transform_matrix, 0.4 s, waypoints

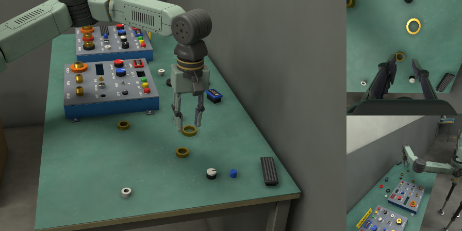R 709 -238 96, 0 0 -100, 95 -31 0, 38. Base. Camera 220 -1000 664, 43 74 -52, 87 -50 1
matrix: 0.308 0.951 -0.004 0.709 0.951 -0.308 0.002 -0.238 0.000 -0.004 -1.000 0.096; gripper: 0.038
base: 0.000 0.000 0.000

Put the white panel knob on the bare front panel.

matrix: 0.308 0.951 0.001 0.711 0.951 -0.308 -0.003 -0.354 -0.002 0.002 -1.000 0.052
